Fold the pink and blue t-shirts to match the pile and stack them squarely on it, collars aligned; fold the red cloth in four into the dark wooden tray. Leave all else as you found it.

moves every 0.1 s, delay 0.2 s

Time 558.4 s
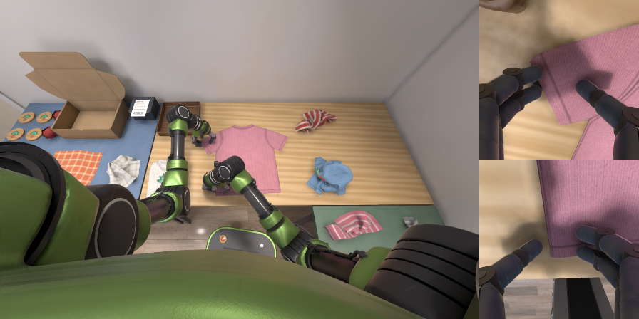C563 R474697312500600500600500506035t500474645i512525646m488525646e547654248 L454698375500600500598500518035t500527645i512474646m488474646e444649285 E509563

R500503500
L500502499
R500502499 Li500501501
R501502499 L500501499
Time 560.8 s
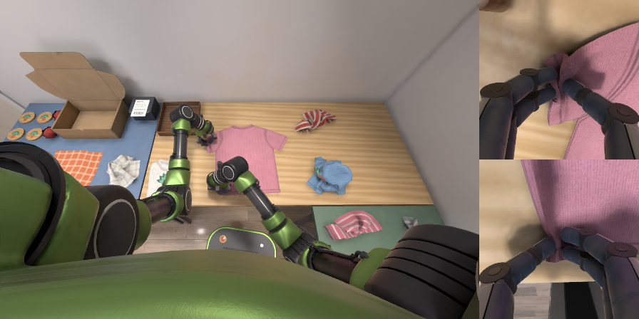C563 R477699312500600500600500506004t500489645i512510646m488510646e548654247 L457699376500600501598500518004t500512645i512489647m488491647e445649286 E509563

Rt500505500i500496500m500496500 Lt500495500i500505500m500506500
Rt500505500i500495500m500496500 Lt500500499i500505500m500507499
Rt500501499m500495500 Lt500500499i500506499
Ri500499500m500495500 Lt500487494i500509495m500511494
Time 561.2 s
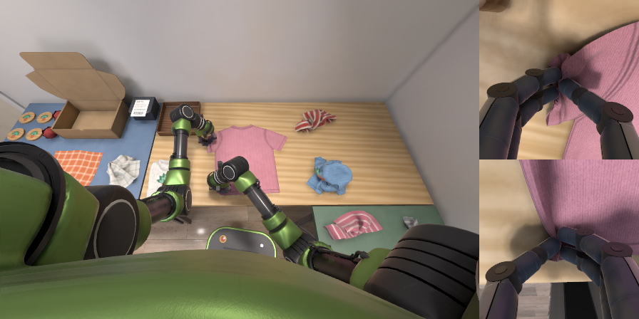C563 R478699312500600500600500506000t500493646i512507647m488507646e549654247 L458698376500600501598500518000t500508646i512494647m488494648e445649287 E509563

Rm500494499 Lt500475487i500516491m500518490
Rt500508497i500494498m500495498 Lt500468480i500522486m500525485
Rt500520490i500485493m500487493 Li500522487
Rt500529483i500478488m500480488
Rt500530480i500476486m500478486 L500502498
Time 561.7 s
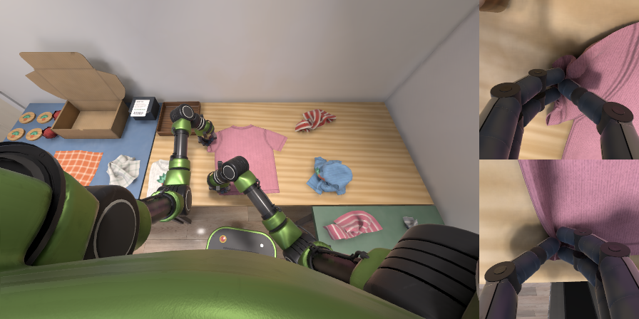C563 R478699312500600500600500506000t500492646i512506647m488505647e548654247 L458698376500600501598500518000t500507645i512497646m488496647e445649287 E509563

Rt500528481m500478487
Rt500527482i500477487 Lm500524486
hold
R501501499 L501500498
R501499499500500501500 L502496498
R502497499500500502500 L504490498499500500500
R503493498500500503500 L506484499
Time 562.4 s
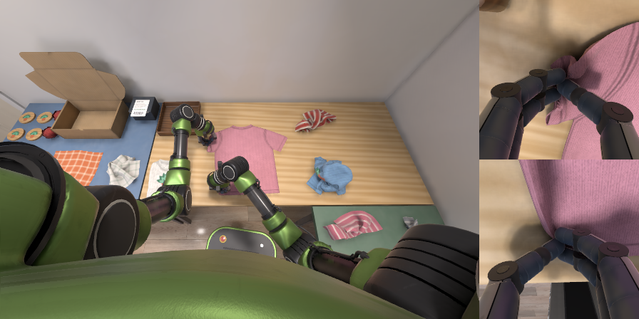C563 R478699312500600500600500506000t500497644i512504646m488504646e549654246 L458698376500600501598500518000t500507645i512498645m488496647e445649286 E509563

R504491498500500503500 L508480500
R505490498499500503500 L510479500500500499500
R505491499499501503500i500482489 L512480499t500471482
R505492499499501504500 L513481500
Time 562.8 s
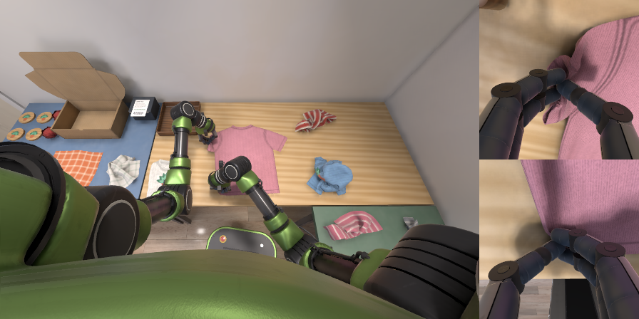C563 R479697312497600500600503506000t500498643i512500645m488504646e550654245 L460694376500600500598500518000t500506645i512498645m488496647e445649286 E509563

R506493499500500504500 L514483500499501500500
R506493499500500505500 L515484500499502500500
R507494499500500505500 L516486500
R507494500500500506500 L518487500500502500500
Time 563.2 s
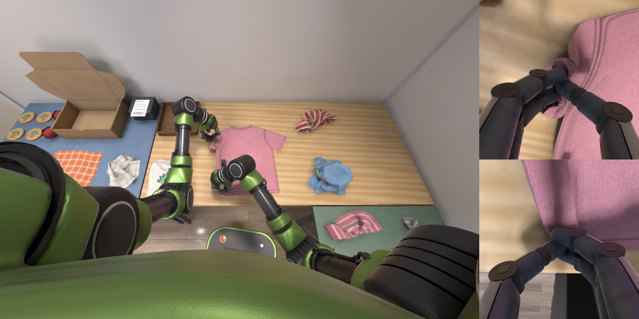C563 R480694312493600499600507506000t500498643i512500645m488504646e551654244 L464688376500600499598500518000t500506645i512498645m488496647e446648288 E509563

R508495500500500506500 L519487500500502500500
R508495500500500506500 L520488500500503500500
R509496499500500505500 L521489500500503500500
R509497499500500505500 L523490501
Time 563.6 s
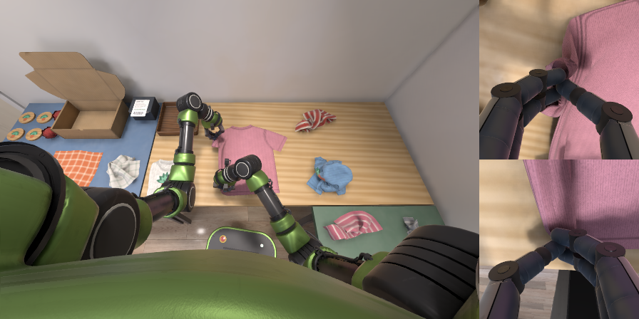C563 R482692312487599499599513506000t500498643i512500645m488504646e553655242 L469684376500600499599500515000t500506645i512498645m488496647e448648289 E509563

R508498500500500505500 L522491501501502500500
R507499500500500504500 L519493501
R505499500500500503500 L513496499500501499500
R503499499 L507498499500501499500
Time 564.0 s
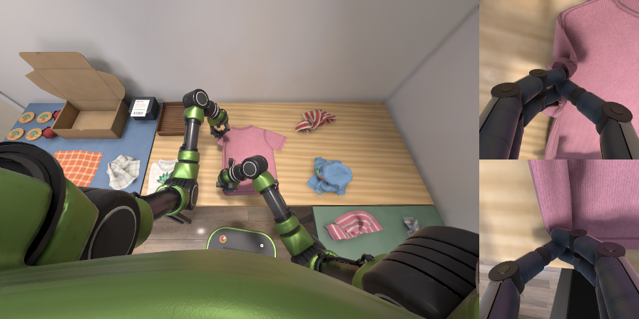C563 R484692312481598499598519506000t500498643i512500645m488504646e554655240 L476681377500600499599500513000t500506645i512498645m488496647e450647291 E509563

hold
hold
hold
hold
hold
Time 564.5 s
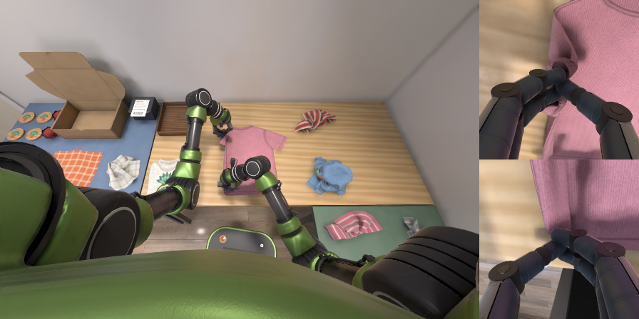C563 R485691312479598499598521506000t500498643i512500645m488504646e555655239 L479681377501600499599499512000t500506645i512498645m488496647e451647292 E509563

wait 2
R502500499500500501500 L504500499500500501500
R503500499500500502500 L508500500500501502500
R506500499500500503500 L514501500500502503500
R508500500500500504500 L519502501500502503500
R509500500500500505500 L522503500500502504500
R509500500499500506500 L523504500500502504500
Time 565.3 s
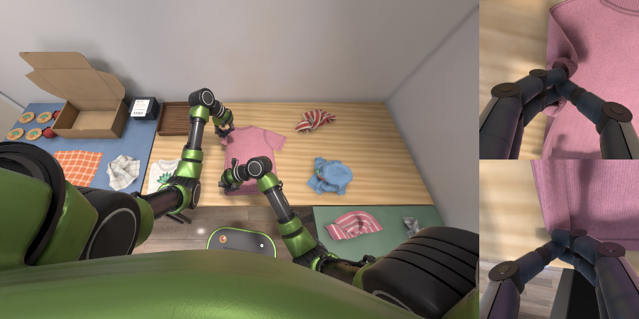C563 R486691312477597499597523505000t500498643i512500645m488504646e555655238 L481681377499600499599501510000t500506645i512498645m488496647e452646292 E509563

R509500499499500506500 L522504500500502504500
R509500499500500505500 L521505500501502503500
R509501500500500505500 L520506500501502503500
R509501500500500505500 L520507501501502503500
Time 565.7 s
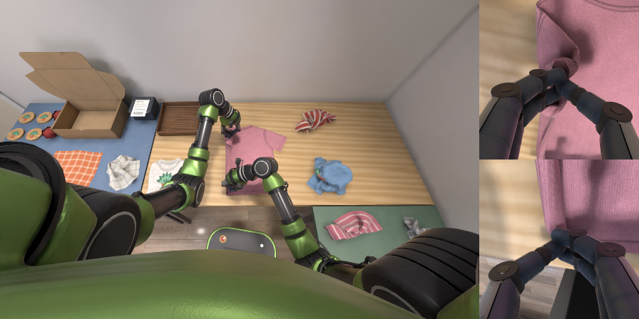C563 R489692313471596498596529505000t500498643i512500645m488504646e556655236 L488682377495600499600506508000t500506645i512498645m488496647e455645294 E509563

R508501500500499505500 L520507501500502504500
R508502499500499504500t500520486m500482489 L519508500500502504500
R508502499500500504500 L519509500500502503500
R508503499500500503500 L518511500500502503500
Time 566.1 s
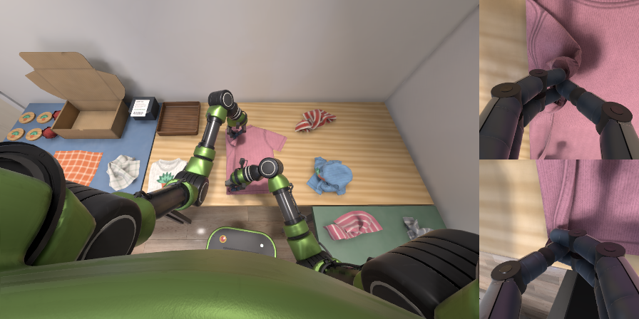C563 R492692313466594498594534506000t500502641i512500644m488501645e557655235 L494685378491600500599509506000t500506645i512498645m488496647e458644295 E509563

R507503500500500503500 L518512500500502503500
R507504500500500503500 L518513500500501503500
R507504500500500504500t500517489i500485492m500484492 L517514500500501503500
R507505499t500516490i500487492m500486492 L516515500500501503500
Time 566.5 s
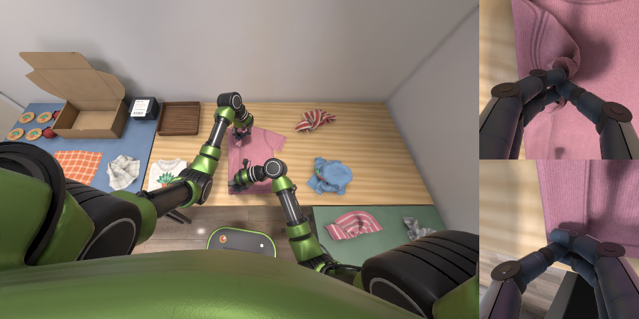C563 R494693313462593497592538506000t500502641i512500644m488501644e557655233 L500689378487599499599513504000t500505645i512498645m488496647e461643297 E509563

R505504499500500503500t500510494i500491495m500491495 L514513500500501503500
R504504499t500504498i500496498m500495498 L511510499
Rt500499500i500499500m500499500 L506506499
R501501499500500501500t500495502i500503502m500503501 L503503498500501501500
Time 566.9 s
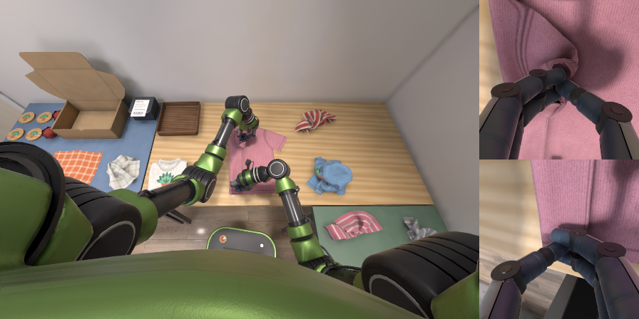C563 R496694313459591497591541506000t500501642i512501645m488502645e557655232 L505693379483599499599517503000t500505645i512498645m488496647e464641298 E509563

Ri500503501
Rt500496501
hold
Rt500496501i500503501
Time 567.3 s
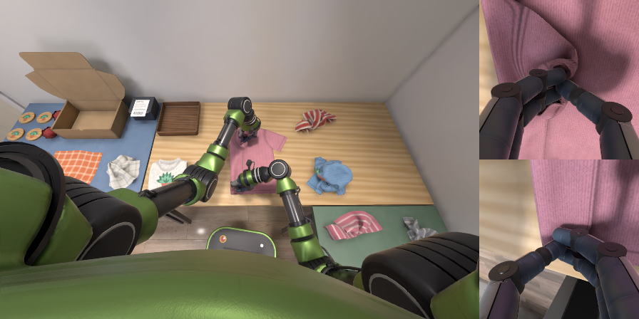C563 R496695313458591497590542505000t500499642i512502646m488504646e557655232 L506695378482598499598518502000t500505645i512498645m488496647e465641299 E509563

Rm500502501
Rt500496501 L499499500
hold
Rt500496501i500504501
Rt500496501
Rt500496501
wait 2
Rt500497501i500503501 L498500499
Rm500501500 L496500499
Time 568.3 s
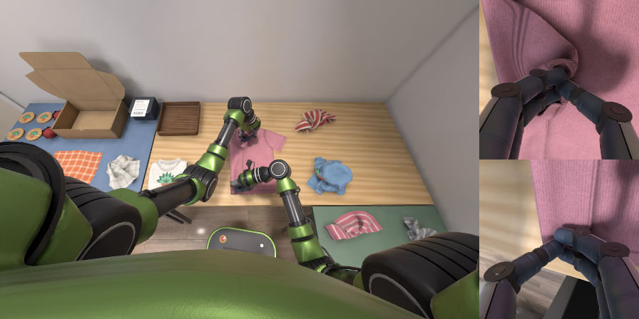C563 R496695313458591497590542505000t500496642i512505646m488505646e557655232 L506695379482598499598518502000t500505645i512498645m488496647e465641299 E509563

Rt500510496i500492497m500492496 L494501499
Rt500520489i500483491m500483491 L493501499500499499500
Rt500524484i500479488m500480488 L493501499
Rt500516490i500485492m500486492 L494501499
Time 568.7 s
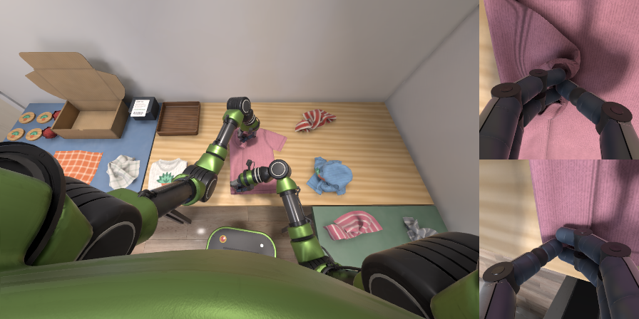C563 R496695313458591497590542505000t500497642i512504646m488504646e557655232 L505695379482598499598518502000t500505645i512498645m488496647e465641299 E509563

Rt500508496i500492496m500492496 L495500499
Rt500501500i500497499m500498499
Rt500496502i500502501m500502501
Rt500493503i500504502m500504502
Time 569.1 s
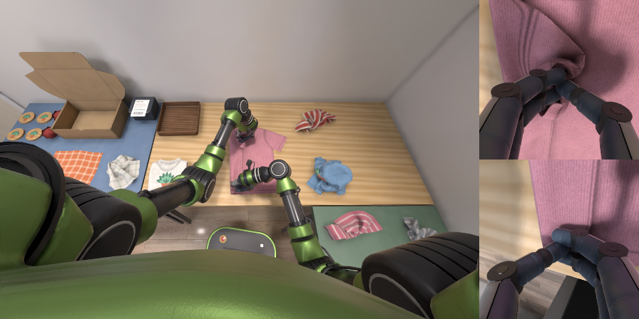C563 R496695313458591497590542505000t500501640i512502644m488501644e557655232 L503695379483599499599517503000t500505644i512498645m488496647e464642298 E509563

hold
Rm500503501
R500499499t500493502i500504501m500504501 L501499499t500476485i500517490m500520488
R500497499t500486503i500512502m500512502 L503498499t500493494i500501497m500504495
R501494500t500479502i500519501m500519501 L506497499t500513500i500483501m500485499
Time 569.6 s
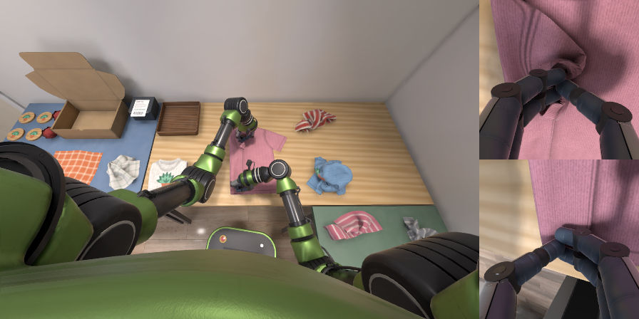C563 R496695313458591497590542505000t500496642i512505646m488505646e557655232 L503695379483599499599517503000t500505644i512498645m488496647e464642298 E509563

R502491500500500499500t500480501i500520500m500519500 L508496499t500521501i500483501m500484500
R503490500500500497500i500513499 L510495499t500524502i500476502m500478501
R503490500500500496500t500495500 L511494499500500499500t500514501i500486501m500486501
R503491499500500495500t500499501i500502500m500502500 L511493499t500504500i500492500m500493500
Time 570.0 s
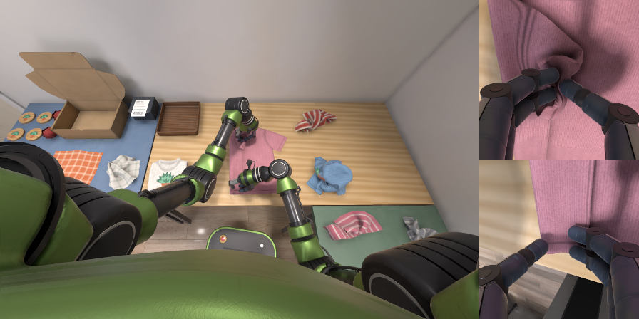C563 R497694313458591497591542505027t500477645i512521648m488521648e557655232 L504695379483599499598517503010t500514644i512487646m488487645e464641298 E509563

R504491499501500495500 L511492499500500498500i500498500
R504491499501500495500t500501501i500499500 L509492500500500498500
R504491500501500495500m500499500 L508491500500500497500
R504490500500500495500 L507491501500500497500i500501500
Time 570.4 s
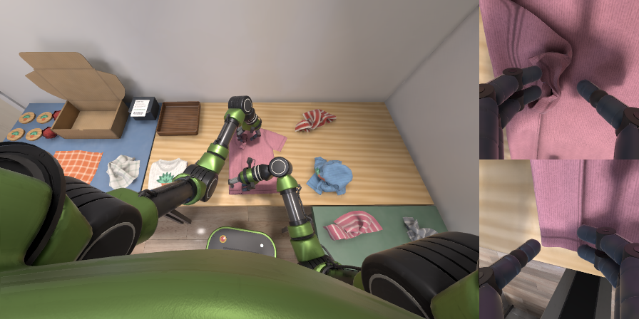C563 R498691313462593497592538505038t500472645i512527647m488527647e557655232 L508693378484599499599516503036t500527645i512474646m488474646e466641299 E509563

R505490500500500495500t500501500 L506490500500500497500
R506490500500500495500 L506490500500500497500
R506490500500500496500 L505490500501500496500
R506490500500500496500 L505489500501500496500
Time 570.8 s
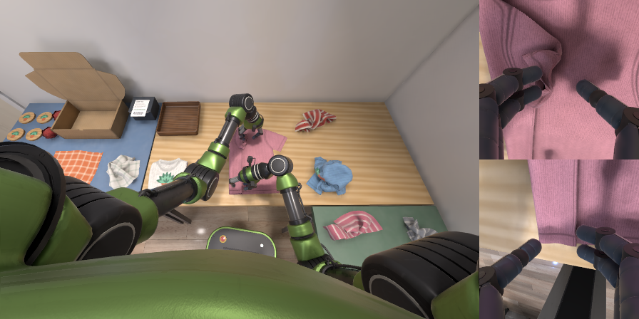C563 R500688313468595498594533506037t500473646i512526647m488526647e557655233 L511690379487599499599513503035t500527645i512474646m488474646e466640300 E509563

R506489500500500496500 L504489500501500496500
R506489500500500495500 L505487500500500496500
R507490500500500495500 L504487500
R507489500500500495500 L504486501500500497500
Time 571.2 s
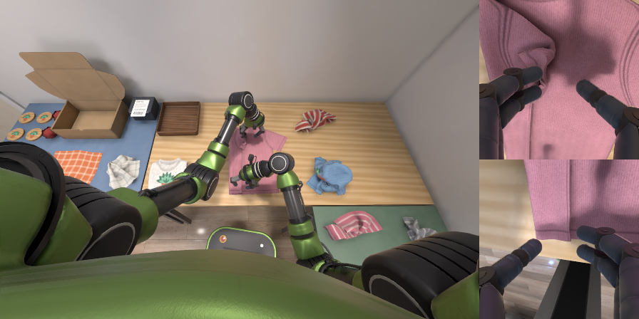C563 R502685314472596498596528506036t500473646i512526647m488526647e556655234 L512687379491600500600509503035t500527645i512475646m488474646e466640300 E509563

R508489500501500495500 L503486500500500496500
R508489500501500495500 L503486500500500496500
R508489500501500496500 L502485500500500496500
R508490500500500496500 L502486499500500497500
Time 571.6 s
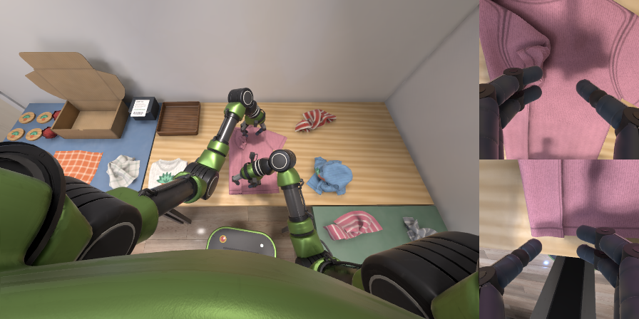C563 R504682314477597498597523506036t500473646i512526647m488526647e556655236 L514683380495600500600505503035t500527645i512475646m488474646e466640300 E509563

R506491500500500497500 L501488499500500497500
R505494500 L501491499
hold
R501498499500500499500
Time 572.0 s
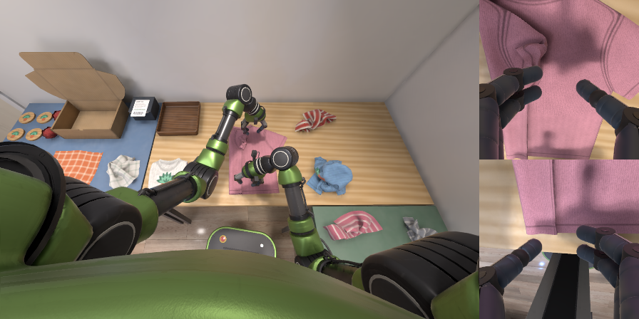C563 R507678314481598499598519506036t500473646i512526647m488526647e556655237 L515679380499600500600501503035t500527645i512475646m488474646e466640301 E509563

R500499499
hold
hold
hold
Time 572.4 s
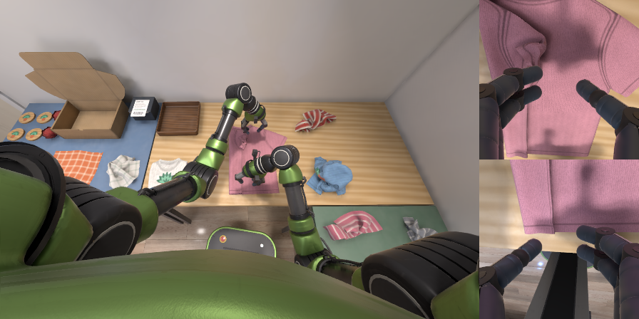C563 R508678314482598499598518506036t500473646i512526647m488526647e555655237 L515678380499600499600501503035t500527645i512475646m488474646e466640301 E509563

hold
hold
R499500499
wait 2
R495500499500500499500t500502499i500498499m500497499 L492499502t500499500i500501500m500501500
R490500498500500498500t500507498i500494498m500493498 L483500505t500491498i500507499m500507499
R482501498500500496500t500503499i500497499m500497499 L471501509t500498500i500502500m500502500
R477502497501500495500t500507499i500494499m500494499 L463502512501499500500t500490497i500508498m500508498
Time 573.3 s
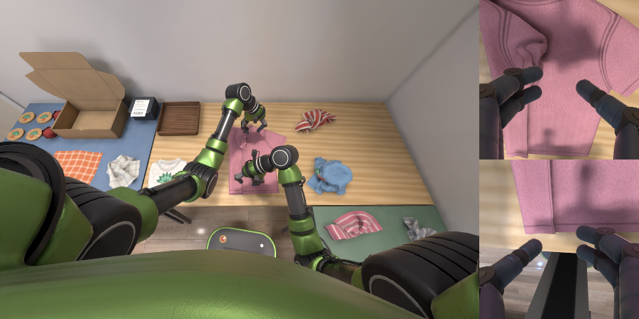C563 R507678314483599499598517506034t500474645i512525646m488525647e555655238 L514678380499600499600501503034t500526645i512475646m488475646e466639301 E509563

R474504498501499494500t500498501i500501501m500502501 L460503513t500503502i500498501m500498501
R475505497501499494500 L460505513t500503501m500498501
R476507498501500494500 L463507512500499500500t500505502
R479509497500500494500 L467508511500499500500
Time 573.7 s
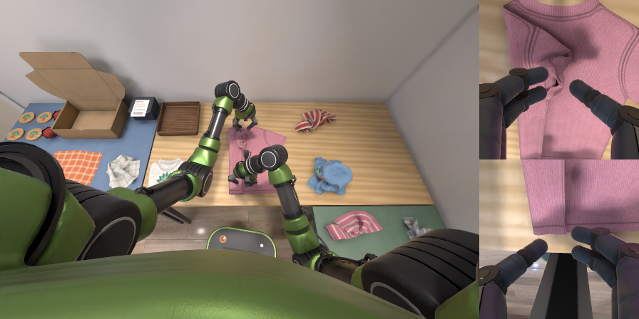C563 R500679314489599499599511506026t500478644i512521646m488521646e555655240 L503678384500600500600500504024t500521644i512480646m488479646e462640302 E509563

R481511498500500494500 L471509510
R482512498500500494500 L474510509500499500500
R484514498501500495500 L478513508
R486517498 L481516507500499500500
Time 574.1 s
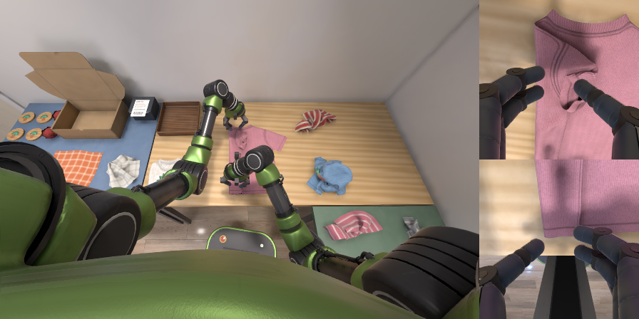C563 R494682313496600499600504506030t500476645i512523646m488523647e553655243 L492681388500600500600500505030t500524646i512477647m488477647e458640303 E509563

R489523498501500498500 L484523506
R491528498 L487529505
R493528498 L491530503
R495523499 L494525502
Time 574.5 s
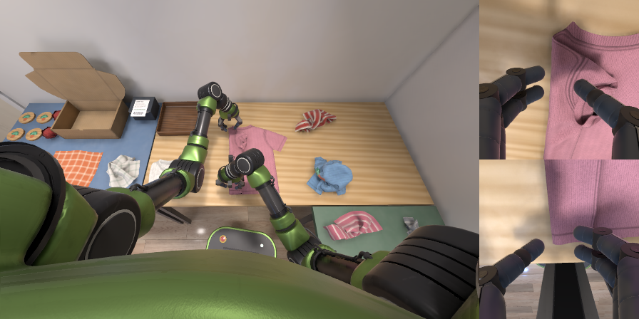C563 R489688313500600500600500506030t500476645i512523646m488523647e552654244 L486687390500600500600500505030t500524646i512477647m488477647e455639304 E509563

R498515499 L496516501
hold
L500502499
R500500499
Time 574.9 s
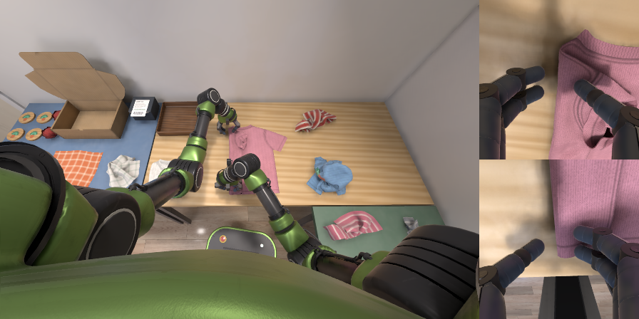C563 R488695313501600500600499506030t500476645i512523646m488523647e552655243 L484695391500600500600500506030t500524646i512477647m488477647e454639305 E509563

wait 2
L500499499
hold
R500500499 L500500499
R500501499 L500501499
L500503499
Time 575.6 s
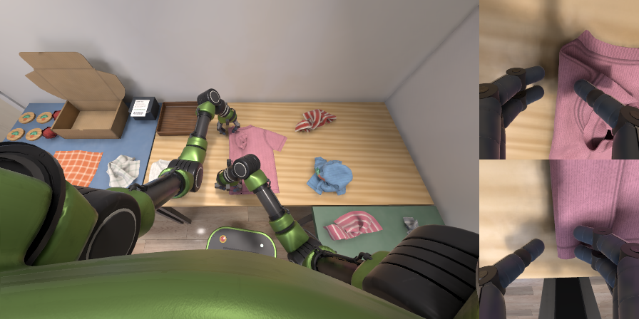C563 R487696313500600500600500506030t500476645i512523646m488523647e552655243 L484696391500600500600500506030t500524646i512477647m488477647e454639305 E509563

R500501499 L500503499
R501501499 L500503499
R501501499 L500503499
R501501499 L500503499
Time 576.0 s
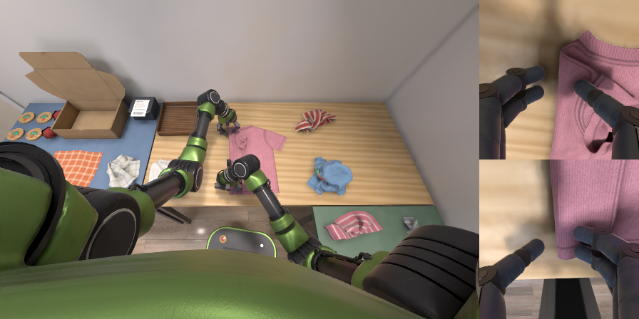C563 R487696313500600500600500506030t500476645i512523646m488523647e552655243 L484697391500600500600500506030t500524646i512477647m488477647e454639305 E509563

R500501499 L501503499
R500501499 L501503499
R500501499 L501503499
L500503499
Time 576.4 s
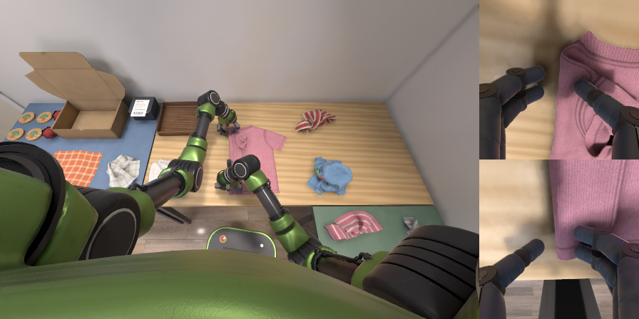C563 R488697313500600500600500506030t500476645i512523646m488523647e552655243 L484698391500600500600500506030t500524646i512477647m488477647e454639305 E509563

R500501499 L500502499t500501500
hold
R500501499
R500501500 Lt500502501
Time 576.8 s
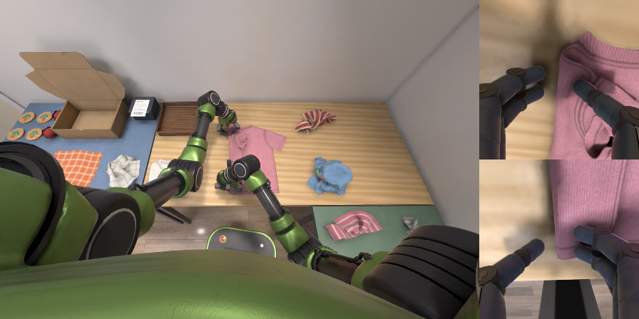C563 R487697313500600500600500506030t500476645i512523646m488523647e552655243 L484698392500600500600500506029t500524645i512477647m488477647e454639305 E509563

L500502499
hold
R501500499
Lt500503501
hold
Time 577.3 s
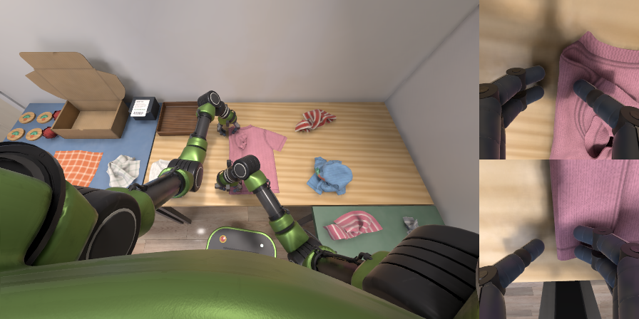C563 R487697313500600500600500506030t500476645i512523646m488523647e552655243 L484698392500600500600500506030t500524645i512477647m488477647e454639305 E509563

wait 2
R500501500
R500502500 Lt500503501
R500503500
R500503499
R500503499 Lt500504502
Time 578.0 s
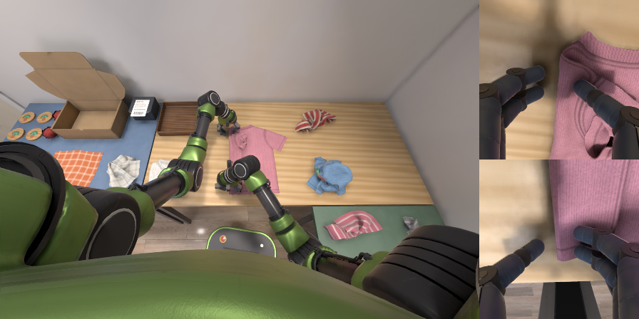C563 R488698313500600500600500506030t500476645i512523646m488523647e552655243 L484698392500600500600500506030t500524645i512477647m488477647e454639305 E509563

R500503499
hold
Lt500504501
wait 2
R500501499i500501501
hold
R500502499m500501501
hold
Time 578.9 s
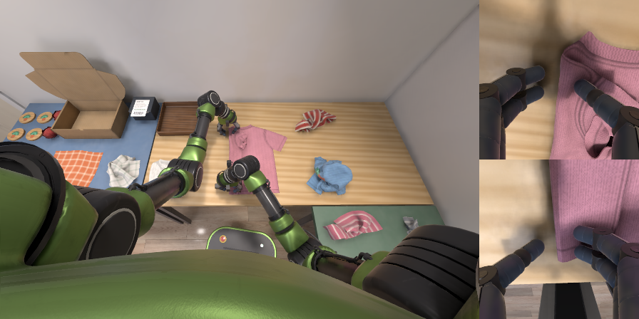C563 R487698313501600500600499506031t500476645i512523647m488523646e552655243 L484698392501600500600499506030t500525646i512477647m488477647e454639305 E509563

Ri500501500
hold
Lt500504500
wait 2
Lt500503501
Ri500501501
R501502499t500504500i500496500m500495500 Lt500497501i500505500m500505500
R503502500i500495500 L502502498t500496501
Rt500504500i500495500m500495500 L503502499t500496500i500506500m500505500
R504501500t500504500i500495500m500495500 L503502499t500495500i500506500m500505500
R503501499t500504500i500495500m500496500 L503502499t500495500i500506500m500505500
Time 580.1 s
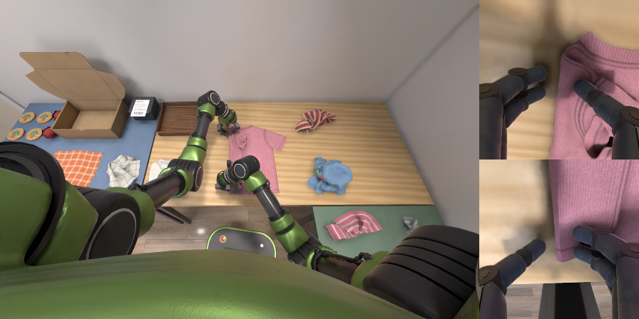C563 R488698313501600500600499506026t500478645i512521647m488521646e552655243 L484698392501600500600499506027t500524646i512480647m488480647e454639305 E509563

R503501499t500504500m500496500 Lt500495500i500506500m500505500
R503501499t500504500i500496500m500496500 L502502498t500495500i500506500m500505500
R503501499t500504500i500496500m500496500 L502502498t500495500i500506500m500505500
R504501499t500504500i500496500m500496500 L503502498i500506500m500505500
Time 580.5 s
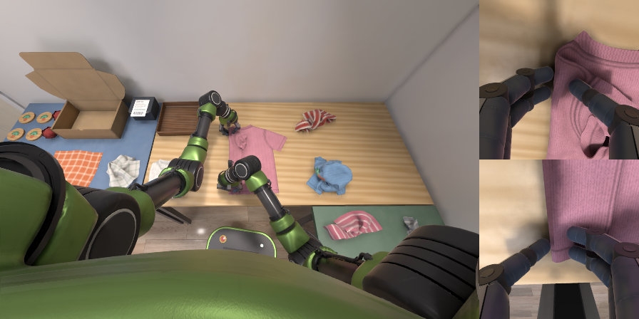C563 R489698313501600500600499506016t500483645i512516646m488516646e552655243 L485698392500600500600500506015t500518645i512486647m488485647e454639305 E509563

Rt500504500i500496500 L503502499t500496501i500506500m500506500
R503502499t500504500i500496500m500496500 L502503499t500496500i500506499m500506499
Rt500504500i500496500 Lt500496500i500507499m500506499
Rt500504500i500496500m500497500 Lt500495500i500507499m500506500
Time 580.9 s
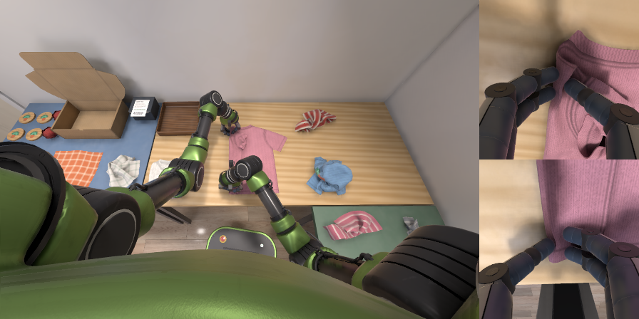C563 R490698313500600500600500506008t500487645i512512646m488512646e553655242 L486698392500600500600500506005t500514645i512492647m488490647e455639305 E509563

Rt500505500i500496500m500497501 L500502498t500499500
Rt500505500i500496500m500496501 Lt500501500m500506499
Rt500506499i500495500 Lt500493497i500507497m500507497
R500503499t500506500i500495500m500495500 Lt500481491i500515492m500515492
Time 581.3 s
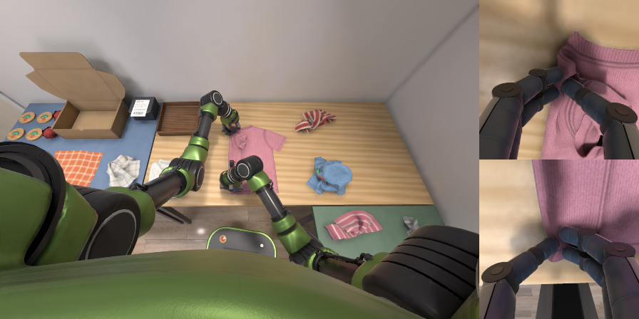C563 R490698314500600500600500506002t500490646i512509646m488510646e553655242 L487698392500600500600500506000t500511646i512496648m488494648e455639306 E509563

Rt500506500i500494500m500494500 Lt500472484i500523486m500522487
Rt500504499i500494499m500494499 Lt500471482i500524485m500523486
Rt500509496i500493497m500494497 L499502499t500472483
Rt500521488i500484492m500484492
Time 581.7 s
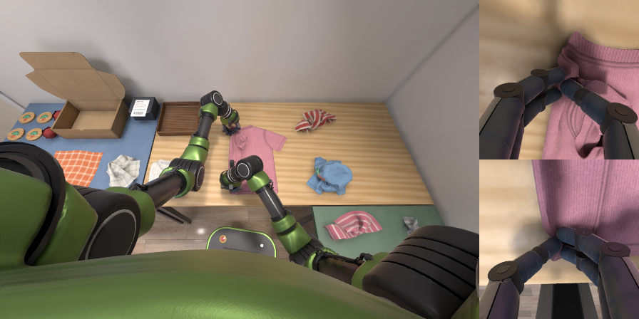C563 R490698314500600500600500506000t500493647i512506648m488507647e553655242 L487698392500600500600500506000t500509645i512498647m488497647e455639306 E509563

Rt500530481i500476487m500477488 Lm500522487
Rt500531478i500474485m500475486
Rt500530480i500475486
Rt500526482i500479487
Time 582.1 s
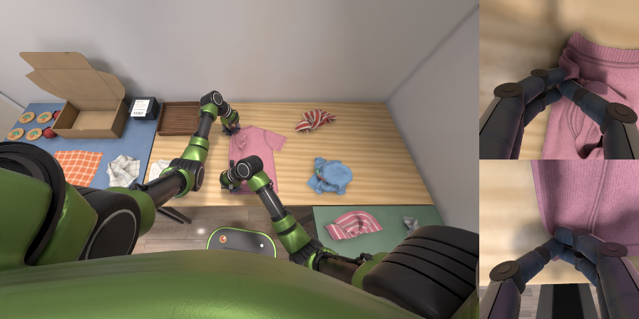C563 R490698314500600500600500506000t500498645i512502646m488505647e553655242 L487698392500600500600500506000t500509644i512498647m488497646e455639306 E509563

Ri500480488
R501500499 L500499499
R502495499 L502494499
R505489499 L504488499
R508482499 L507481500500499500500
R510478499 L510477500501499500500
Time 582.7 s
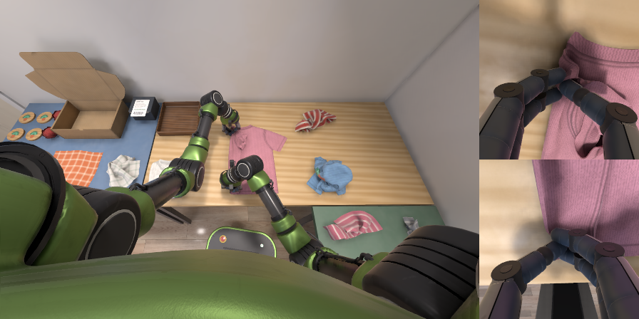C563 R491698313500600500600500506000t500500643i512500645m488505647e553655242 L487698392500600500600500506000t500509644i512498647m488497646e455639305 E509563

R513478499500501501500 L512476500
R515479499501501501500 L515478500503500500500
R518481499502502500500 L517479500503500500500
R521482500503502500500 L521481501504500500500
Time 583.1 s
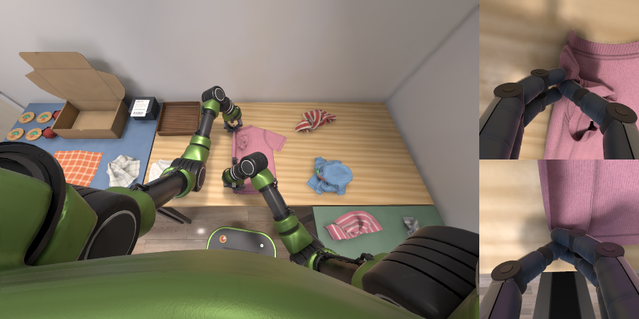C563 R494691313500600500600500506000t500500643i512500645m488505647e553655241 L490691392500600501600500507000t500509644i512498647m488497646e456639305 E509563

R523483499504502500500 L523482500504500501500
R524484500 L525484501505500501500
R525485499504501500500 L525485500505500500500
R525488500504502500500 L525487501505500500500
